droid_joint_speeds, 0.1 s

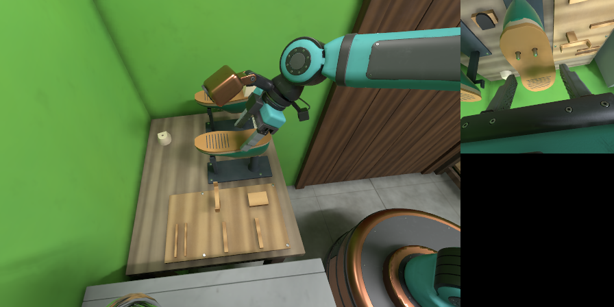R joints 36 0 107 31 50 -58, 662 -324 168, 58 7 -81, -12 99 0, 72. Camera 682 50 593, 3 -60 -80, -100 3 -6

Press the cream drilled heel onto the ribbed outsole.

[-0.05, 0.22, -0.38, -0.10, 0.10, 0.20, 0.35]
